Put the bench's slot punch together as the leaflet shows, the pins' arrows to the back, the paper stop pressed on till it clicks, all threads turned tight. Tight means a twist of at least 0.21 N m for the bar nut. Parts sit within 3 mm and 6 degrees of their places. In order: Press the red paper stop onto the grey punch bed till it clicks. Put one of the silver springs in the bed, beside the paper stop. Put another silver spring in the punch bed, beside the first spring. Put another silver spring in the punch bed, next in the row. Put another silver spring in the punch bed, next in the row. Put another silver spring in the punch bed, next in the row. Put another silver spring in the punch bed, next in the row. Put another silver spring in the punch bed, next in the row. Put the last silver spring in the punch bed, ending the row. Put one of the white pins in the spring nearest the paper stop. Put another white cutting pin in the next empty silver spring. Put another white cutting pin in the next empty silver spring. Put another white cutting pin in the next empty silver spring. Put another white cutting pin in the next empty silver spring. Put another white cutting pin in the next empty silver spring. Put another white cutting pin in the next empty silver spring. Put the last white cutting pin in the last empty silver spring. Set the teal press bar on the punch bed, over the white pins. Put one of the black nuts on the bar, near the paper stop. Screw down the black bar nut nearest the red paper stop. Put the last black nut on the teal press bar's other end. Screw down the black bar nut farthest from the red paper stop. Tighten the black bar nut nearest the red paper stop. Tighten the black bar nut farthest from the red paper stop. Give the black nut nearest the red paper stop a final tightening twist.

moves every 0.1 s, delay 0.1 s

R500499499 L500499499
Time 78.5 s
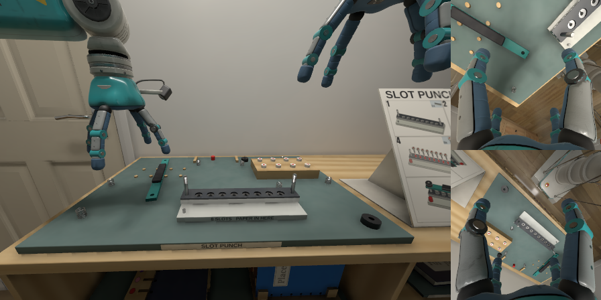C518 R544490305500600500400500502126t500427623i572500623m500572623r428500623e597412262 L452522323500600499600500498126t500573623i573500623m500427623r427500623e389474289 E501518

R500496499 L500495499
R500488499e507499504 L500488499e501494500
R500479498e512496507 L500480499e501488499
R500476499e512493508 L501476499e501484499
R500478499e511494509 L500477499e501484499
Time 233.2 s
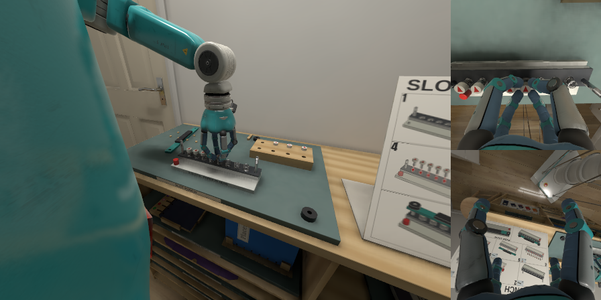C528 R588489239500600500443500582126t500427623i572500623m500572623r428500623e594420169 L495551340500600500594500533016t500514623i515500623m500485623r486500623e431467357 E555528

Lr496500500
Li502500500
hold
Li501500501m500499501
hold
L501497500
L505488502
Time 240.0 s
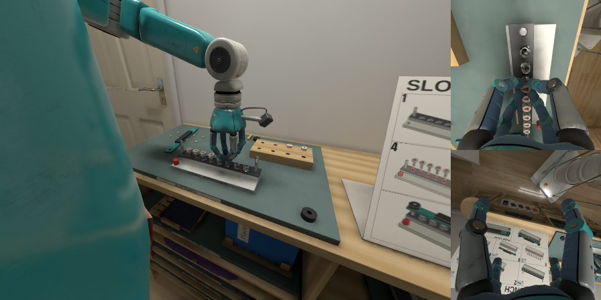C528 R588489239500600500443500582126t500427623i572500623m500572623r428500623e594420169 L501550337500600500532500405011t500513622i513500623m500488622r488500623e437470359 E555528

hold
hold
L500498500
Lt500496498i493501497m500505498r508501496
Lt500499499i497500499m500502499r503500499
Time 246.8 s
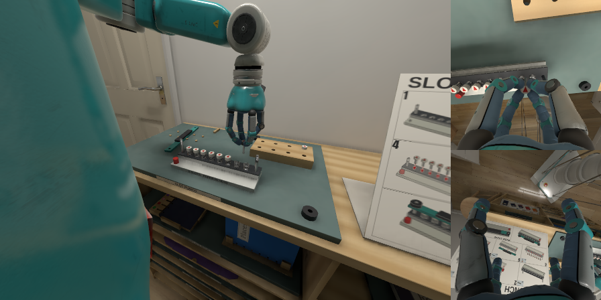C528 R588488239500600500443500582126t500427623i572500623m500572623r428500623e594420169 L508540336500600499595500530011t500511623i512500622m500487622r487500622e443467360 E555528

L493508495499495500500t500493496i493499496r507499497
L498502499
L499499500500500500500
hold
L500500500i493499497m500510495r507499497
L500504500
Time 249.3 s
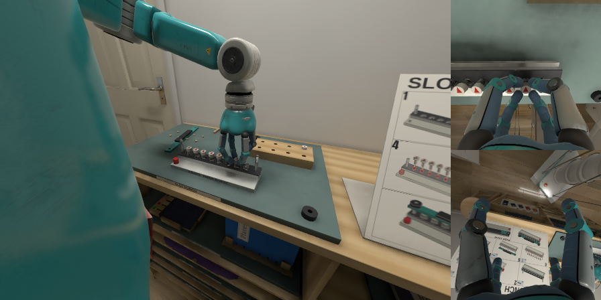C528 R588488239500600500443500582126t500427623i572500623m500572623r428500623e593420169 L507550335500600498594500534019t500515623i516500623m500483623r484500622e443472360 E555528

Lt500503500
Lr498500501
hold
L500498499
L500496499
L502486500
L506477503501502500500
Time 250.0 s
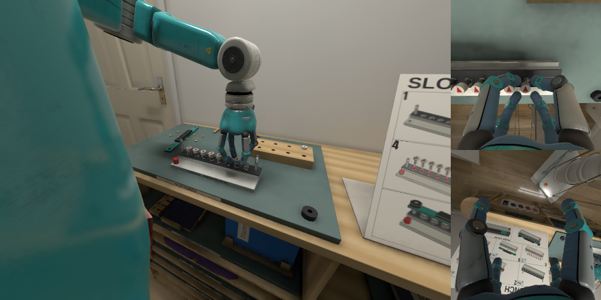C528 R588488239500600500443500582126t500427623i572500623m500572623r428500623e593420169 L507549335500600498594500534025t500519623i519500623m500481623r480500623e443471360 E555528

L523480511501512500500
L540488518500522500500
L549495522500530500500
L551498523501536500500
L550499522502541500500
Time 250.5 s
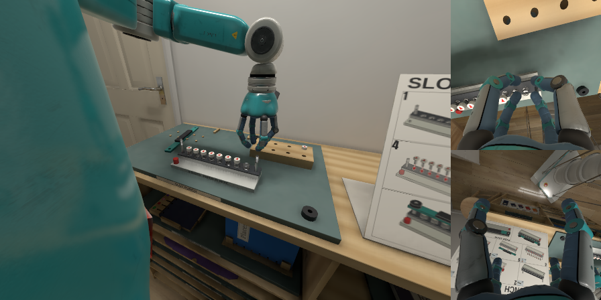C528 R588488239500600500443500582126t500427623i572500623m500572623r428500623e593420169 L524543343500600499600500499025t500519623i519500623m500481623r480500623e458473360 E555528

L549499522502542500500
L550498523501541500500
L550498523501540500500
L548499522502535500500
L543502520502528500500
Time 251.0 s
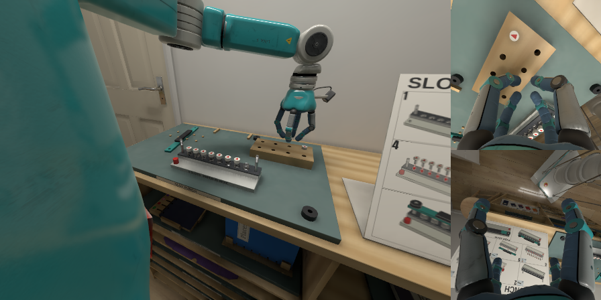C528 R588488239500600500443500582126t500427623i572500623m500572623r428500623e593420169 L551543355499600500573501432025t500519623i519500623m500481623r480500623e483477354 E555528

L531510514501518500500
L516517508501509499500
L505513504
hold
hold
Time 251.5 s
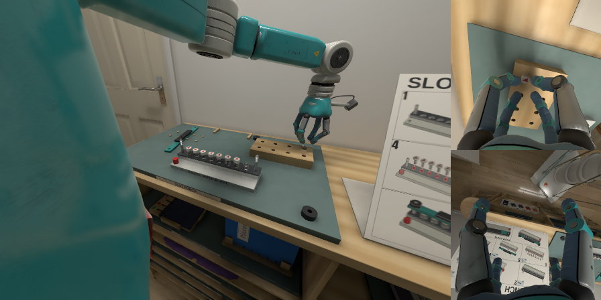C528 R588488239500600500443500582126t500427623i572500623m500572623r428500623e593420169 L563549361499600501556501417025t500519623i519500623m500481623r480500623e493481348 E555528

L500498499500500500500
hold
hold
L499505500
L499513500499499500500
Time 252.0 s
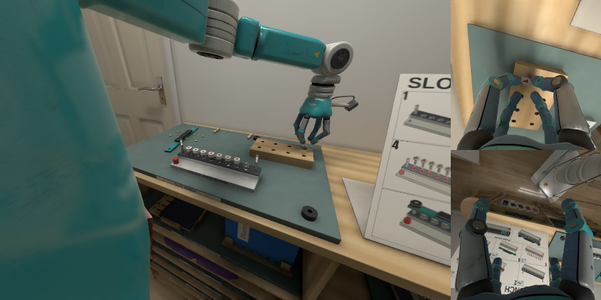C528 R588488239500600500443500582126t500427623i572500623m500572623r428500623e593420169 L563549361500600501556501417025t500519623i519500623m500481623r480500623e494482348 E555528

L499515500
L499512500
hold
L499501499
hold
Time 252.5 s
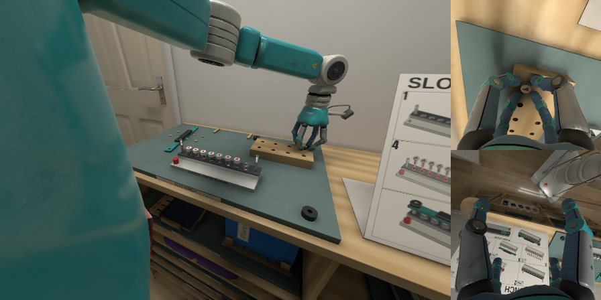C528 R588488239500600500443500582126t500427623i572500623m500572623r428500623e593420169 L563555361499600500557500418025t500519623i519500623m500481623r481500623e494485347 E555528

hold
Lt500493500i496500500m500508500r504500500
Lt500491500m500509500
Lt500496500i496500500m500504500r504500500
L500500500t500496500i496500500m500505500r505500500
Lt500501500i496500500m500501500r505500500
